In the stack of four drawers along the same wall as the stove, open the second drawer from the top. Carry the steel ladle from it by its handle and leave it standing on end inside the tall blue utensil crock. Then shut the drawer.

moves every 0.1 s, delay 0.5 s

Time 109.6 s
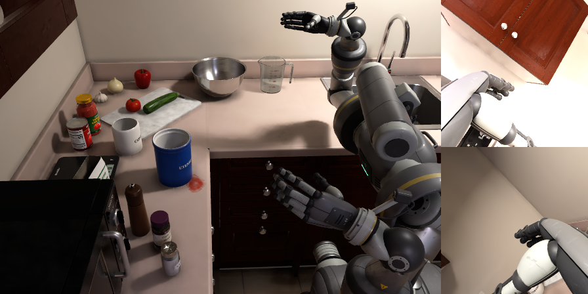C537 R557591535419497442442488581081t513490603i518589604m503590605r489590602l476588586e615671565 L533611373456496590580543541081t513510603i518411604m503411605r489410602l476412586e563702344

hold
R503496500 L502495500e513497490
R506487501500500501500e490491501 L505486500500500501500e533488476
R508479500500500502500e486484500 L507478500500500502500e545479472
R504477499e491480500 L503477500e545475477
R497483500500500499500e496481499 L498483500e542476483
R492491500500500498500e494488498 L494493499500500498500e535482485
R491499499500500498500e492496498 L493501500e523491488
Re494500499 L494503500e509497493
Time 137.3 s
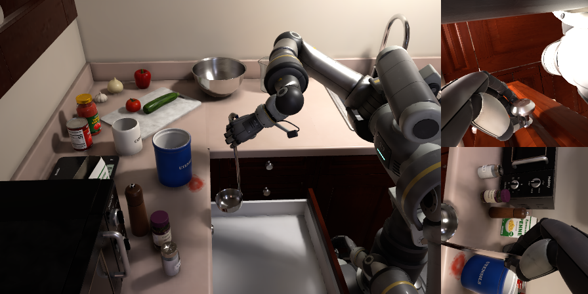C537 R505645457460577550423501437000t514536602i518545606m504539604r491538600l478538591e554606529 L598771456429560537454500411009t512471603i516442606m504456605r490457600l477452592e622713348

R471467530502504506500
R468473534504505506500i497474485m501494496 Lt510472485i501522491m500501500r500504499
R466482537506505504500
R467490538508505503500
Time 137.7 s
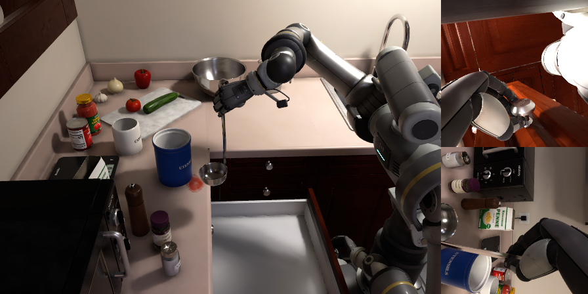C537 R495625465455575548421492440000t513535603i518544606m504539604r491538600l478538591e560602533 L598771456429560537454500411009t512471603i516442606m504456605r490457600l477452592e622712348

R473498532508504502500t502527485i497474485m498494496e500501501
R481501524506503501500
R490501513503502500500
hold
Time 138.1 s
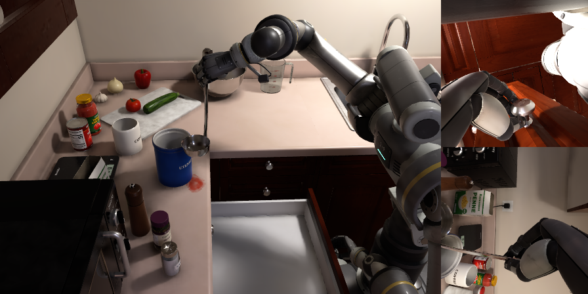C537 R483611479453570554418488445000t512534603i518543606m505539604r491538600l478538591e561602534 L598771456429560537454500411010t512471603i516442606m504456606r490457600l477452592e622712348

hold
hold
hold
hold
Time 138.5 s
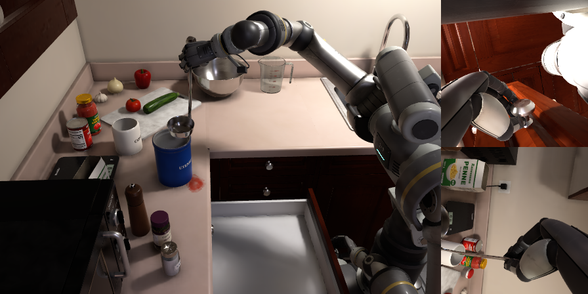C537 R473610492455563564415492448000t512534603i518542605m506538603r491538600l478538591e561603535 L598771456429560537454500411010t512471603i516442605m503456606r490457600l477452592e622713348

R495501500l498500500
R490503501
R487505501
R487505502 Lt511471485
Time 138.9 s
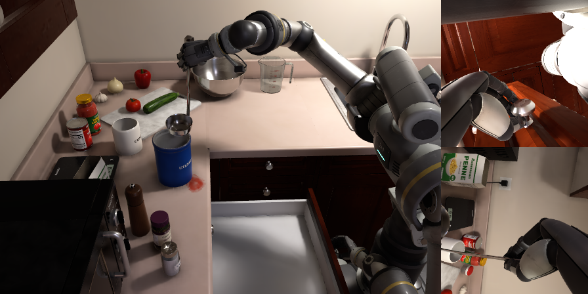C537 R472610493456563564415492448000t512534603i518542605m506538603r491538600l478538591e561603535 L598771456429560537454499411010t512471603i516442605m503456606r490458599l477452592e622713348

R489508502
R492514501
R496526500
R499536501e499512507
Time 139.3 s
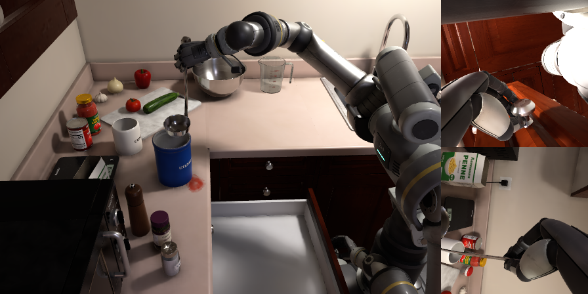C537 R469611493456563564415492448000t512534603i518542605m506538603r491538600l477539591e559603533 L598771456429560537454499411010t512472603i516442605m503456606r490458599l477452592e622713348

R500542501e499515508
R500543500e498516507
R500543500e497516505
R500541501e497517505
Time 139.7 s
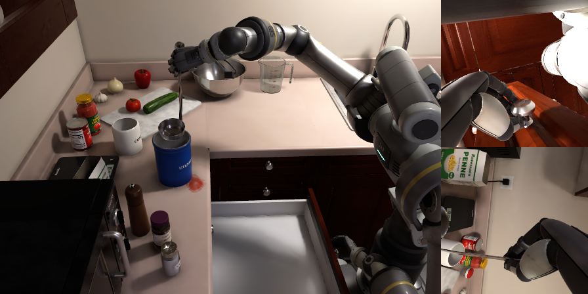C537 R466616493456563564415492448000t512534603i518542605m506538603r491538600l477539591e558605533 L598771456429560537454499411010t512471603i516442605m503456606r490458599l477452592e622713348

R500536500e497514503
R500531500
R500525500t503527486l500498499
R500520501
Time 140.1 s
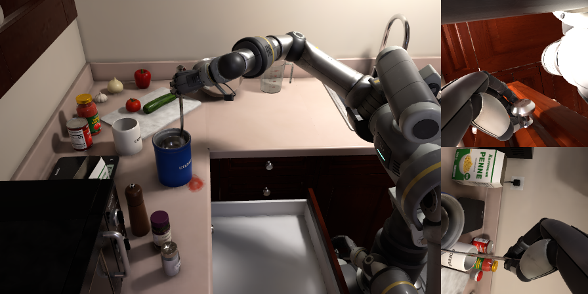C537 R466636493456563564415492449000t512534603i518542605m506538603r491538600l477539591e557613536 L598771456429560537454499411010t512471603i516442605m503456606r490458599l477452592e622713348

R500515500
R500510500
R500506500l498500500
Lt512471485r501504498
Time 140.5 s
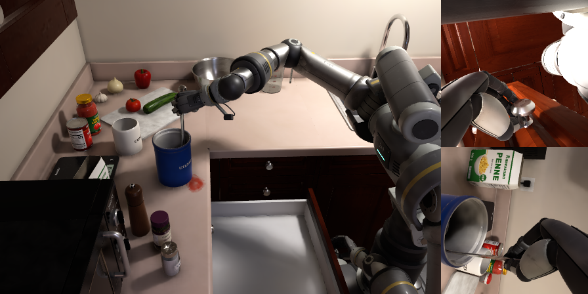C537 R466650493456563564415492449000t512534603i518541605m506538603r491538600l477539591e556619538 L598771456429560537454499411010t512472603i516442605m503456606r490458599l477452592e622713348

Rl500501501
hold
R499505501
hold
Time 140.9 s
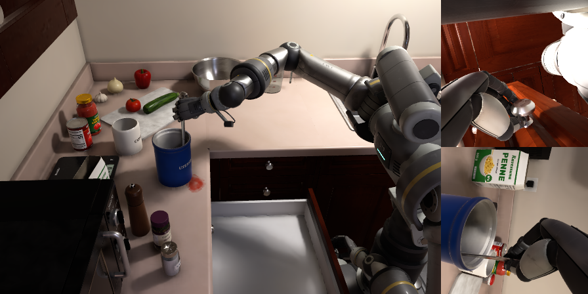C537 R466653493455563564415491449000t512533603i518541605m506538603r491538600l478538591e555621538 L598771456429560537454499411010t512471603i516442605m503456606r490458599l477452592e622713348

hold
R499500500500500500500
Rt504529484i498485491l500499500
Rt505530482
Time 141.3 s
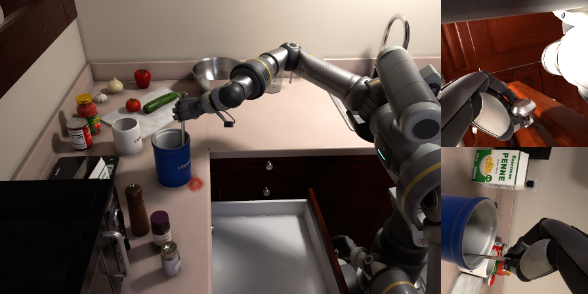C537 R466654493455563564415491448000t512533603i518541605m506538603r491538600l477540592e555621538 L598770456429560537454499411009t513471603i516443605m504456606r490458599l477452592e621713348

hold
hold
hold
R500501500t504523487i499489494m498494497
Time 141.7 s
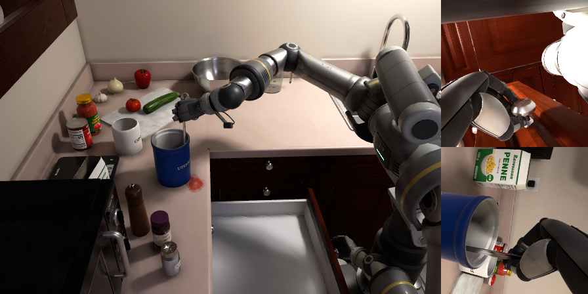C537 R465654493455562564415491449000t512535603i517535603m506538603r491538600l477539592e555621538 L598770456429560537454499411009t513471603i516443605m504456606r490458599l477452592e621713348

R500502500t502508495i500497498m498499499
R500503500499500499500t500497499i502502501m499502501
R500503500t501495500i502504501m501504501r500502500l500502500
Rt501491501i502512503m500509502r500508501l499508501
Rt501489501i501513501m500511501r499512502l498515501
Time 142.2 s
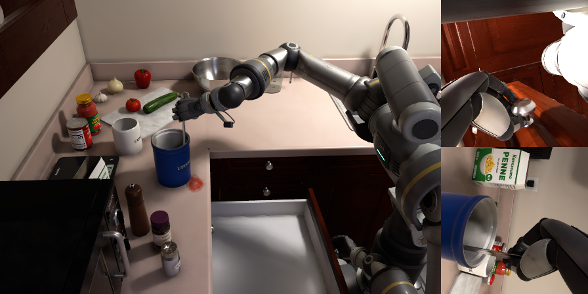C537 R466654493455562564415492449000t511536603i518537604m506539604r491538600l477539592e555621538 L598770456429560537454499411009t513471603i516443605m504456606r490458599l477452592e621713348

Rt501488502i502515502m499512501r499509501l499514501
Rt501493501i500511500r499509501l500508500
Rt500498501i499505499m499504500r500506501l501505499
Rt500502500i498501499r500505501l501503499
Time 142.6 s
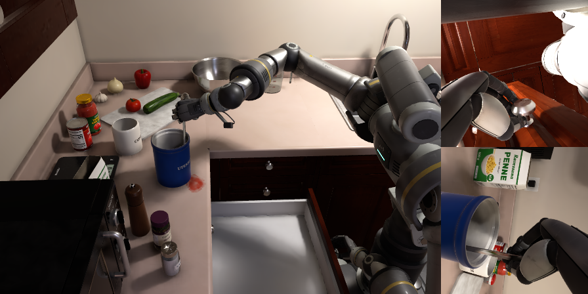C537 R466655493456563564415492449000t511532602i519540605m504542605r491539600l477539592e555621538 L598770456429560537454499411009t513471603i516443605m504456606r490458599l477452592e621713348

hold
hold
Rt501501501
Rt501501501i499499500m500499500
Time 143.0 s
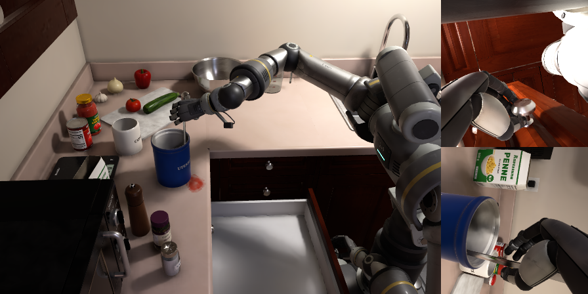C537 R466655493456563564415492449021t512521604i520555607m504555606r490551602l476553592e555621538 L598770456429560537454499411009t513471603i516443605m504456606r490458599l477452592e621713348

hold
hold
Rt500501500
hold
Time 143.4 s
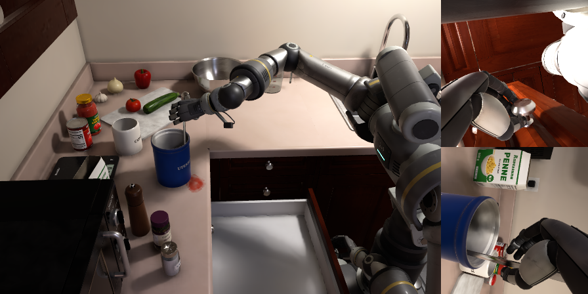C537 R466655493456563564415492449019t512523604i518555606m503555606r490554602l477556592e555621538 L598770456429560537454499411009t513471603i516443605m504456606r490458599l477452592e621713348

hold
R501500500t500498500i500503500m500502500r500503500l500503500 L488504499
R503500499t500495500i500506500m500506500r500506500l500506500 L474504499
R504500498t500491500i500509500m500509500r500509500l500509500 L454505498500499500500t504471485i501520493m501508494r499497503
R504502496t500492500i500509500m500509500r500508500l500508500 L442505498500497501500
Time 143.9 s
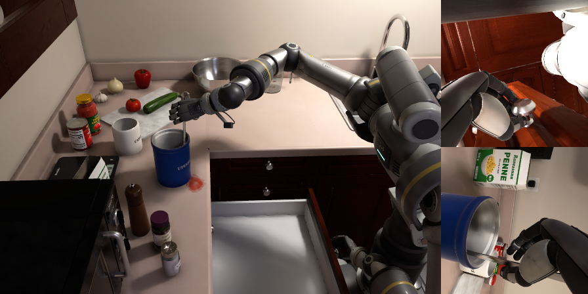C537 R466655493456563564415492449018t512524605i518554606m503554606r490554602l477556592e555621538 L598770456429560537454499411009t513471603i516443605m504456606r490458599l477452592e621713348

R508501490t500494500 L438506498501495501500
R514499483 L439507498501494502500m499504498
R520496476 L441507498501493502500t505469484i500522492m499507497r499499503l500502500
R525495473e495490490 L440507498501492502500
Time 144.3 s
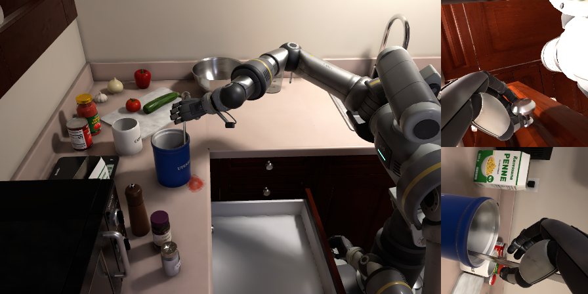C537 R467654493455563564415492449024t512521605i518557606m503557606r490558602l477560592e555621538 L593770456429560537453500412009t513471603i516442605m504457606r491457599l477452592e618712348

R532495474e497489492 L440508498500492503500
R538494478e500490495 L440508497500491503500t511471485i500519493m502505498r499500503l500502500
R542495483e502491498 L441508496500490503500t512470485
R544496488 L441508496500490502500
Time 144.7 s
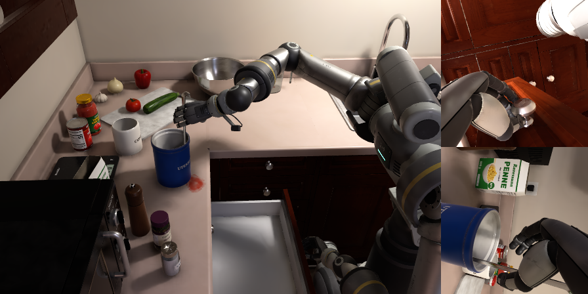C537 R473653486455563564415492449038t512514605i518565606m503565606r490565602l477566592e554620537 L566771455424556533461500408006t510471602i517443605m503461602r490457600l477453592e606713351

R541498492 L441509495500490502500t515469484i501516494m499507496r499499502
R535498494 L440509494500491502500t513469485i500516494
R527500497 L441509494500492501500l500501500
R518501498e501495499 L441509494500493501500r499499502
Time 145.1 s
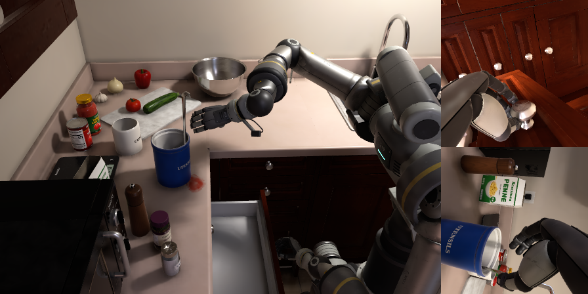C537 R490650475455563564415491449038t512514605i518565606m503565606r490565602l477566592e554616534 L543771455418551526470500405003t504470602i516448604m505461603r490459600l477455592e600714358

R508501499 L440509494500494500500t515468485i501516493m500507496r499500502
R501500500 L442509492t516473487l500501500
L451509491i501513494m500512494r499499503l500502500
L462509491i501514494
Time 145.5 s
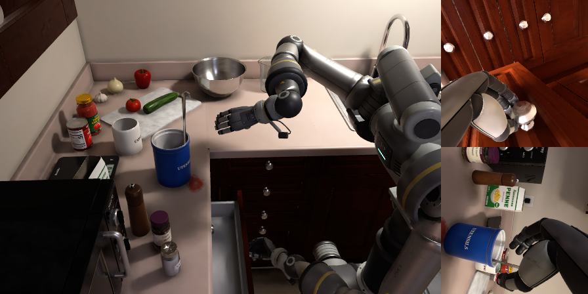C537 R505649472455563564415491448038t512514605i518565606m503565606r490565602l477566592e555614535 L523771455414547519479500402001t501470601i516450604m505462603r490459600l477456592e595715365

L474509492l500502500
L481509492m501514493r500498503
L486509492t515478489i494512494r500498502
L492509492i493511495r500499502l500501500
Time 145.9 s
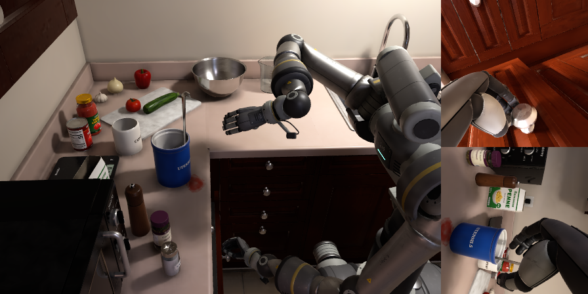C537 R508649472455563564415492449038t512514605i518565606m503565606r490565602l477566592e555613534 L497771455412545515483501401000t500460598i516454603m502457606r490462599l477457592e581712380

L496509491i494511494m501515492
Li497514493l500501500
Lt516480489
hold
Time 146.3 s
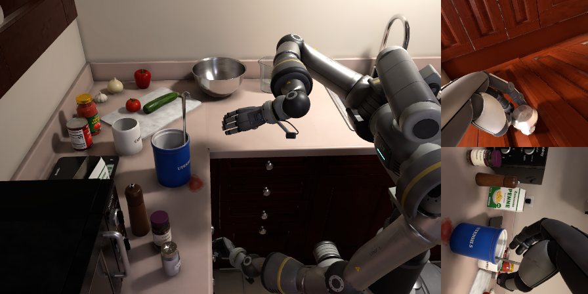C537 R508650472456563564415492449038t512514605i518565606m503565606r490565602l477566592e555613534 L488771456412546515484501401000t500458598i523456603m504457607r490462601l477459592e576709387

L496508491i496512494
Lm502517491
R497501499 Lt516480489i495511495
hold
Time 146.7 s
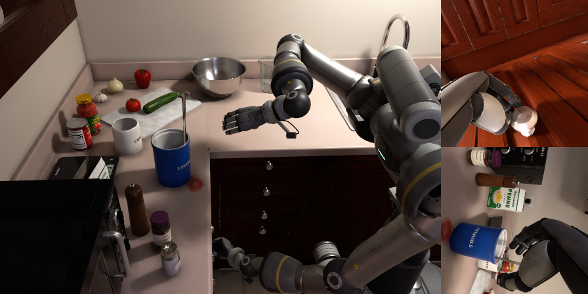C537 R508649472456563564415492449038t512514605i518565606m503565606r490565602l477566592e555613534 L488772456412546515483501401000t500457598i521456603m503456607r490463601l477460592e575709388

R497502499
Li498513493
hold
hold
L496503492t514487494i502511495m501513493r499496502l499498500
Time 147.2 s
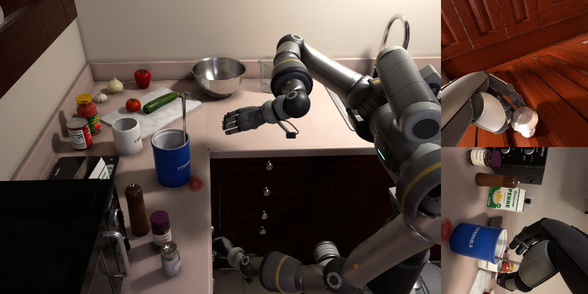C537 R508649472456563564415492449038t512514605i518565606m503565606r490565602l477566592e555613534 L488772456412546515484501401000t500454597i520457603m503455608r490464601l477460592e575709388

L498500494t511503502i503500499m500501496r498488502l497489501
L501497496t506522507i502485502m500487498r499478502l498480501
R500500499 L508495498t511531508i499481502m500483498r499477502l500479500
L518493500t512535507i499481502r501483500
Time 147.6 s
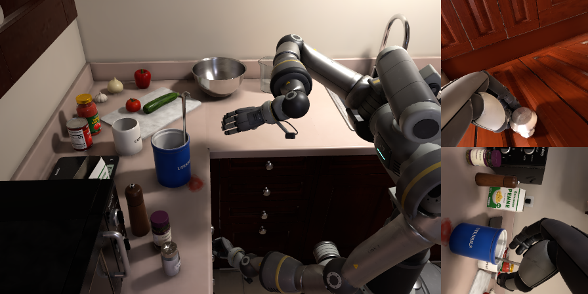C537 R508650472456563564415492449038t512514605i518565606m503565606r490565602l477566592e555613534 L488772456412546515484501401000t500453596i514457603m503456608r490464601l477460592e575709388

L527494500t510528502i500490500m500490499r501491499
L532494496t513522500r500495499l501496499
L533492495t510511499
L529491494t501497500
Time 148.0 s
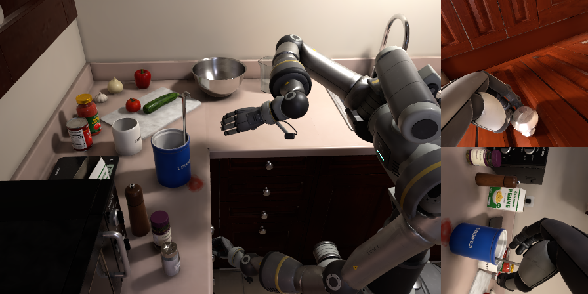C537 R507650472456563564415492449038t512514605i518565606m503565606r490565602l477566592e555613534 L489770456412546514485500401000t503461600i518450604m503449606r489450603l475447593e576709384

L523493494t496490501i500501500
L515495495
L509498497
L504500499t499497500
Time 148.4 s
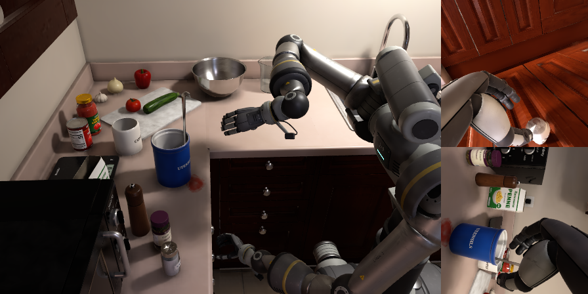C537 R507650472456563564415492449038t512514605i518565606m503565606r490565602l477566592e555613534 L500767455413547514485500401045t515494604i518436605m503437605r490437602l477436592e580711371

hold
hold
L500500500
hold
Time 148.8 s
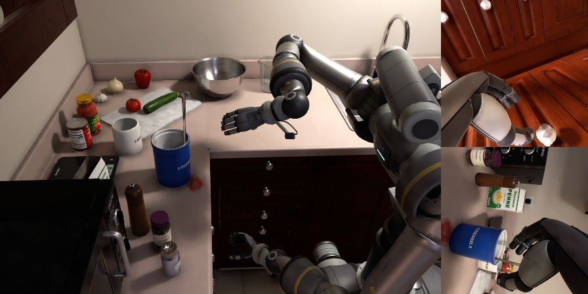C537 R507650472456563564415492449038t512514605i518565606m503565606r490565602l477566592e555613534 L509764452413547514485500401038t513487604i518437605m503436605r489436602l477435592e584711365

hold
hold
hold
hold
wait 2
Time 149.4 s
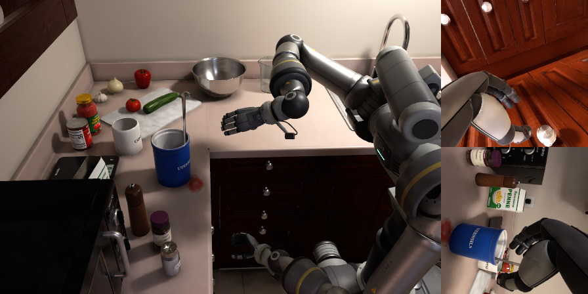C537 R507650472456563564415492449038t512514605i518565606m503565606r490565602l477566592e555613534 L510764452413546514485500401036t513485604i518437605m503436605r489436602l477435592e584711364

hold
hold
hold
hold
hold
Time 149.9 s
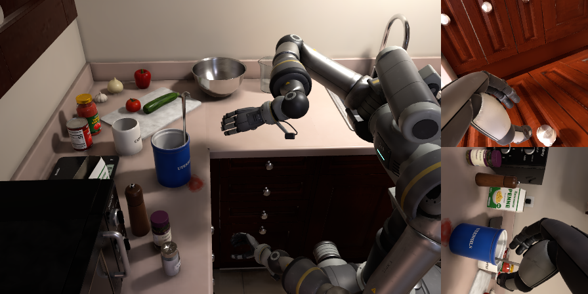C537 R507650472456563564415492449038t512514605i518565606m503565606r490565602l477566592e555613534 L510764452413546514485500401036t513485604i518437605m503436605r489436602l477435592e584711365

hold
hold
hold
hold
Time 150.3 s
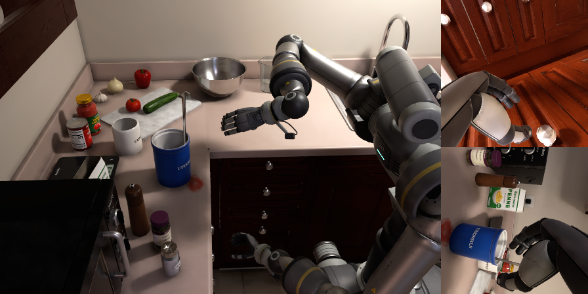C537 R507650472456563564415492449038t512514605i518565606m503565606r490565602l477566592e555613534 L510764452413546514485500401036t513485604i518437605m503436605r489436602l477435592e584711365

done
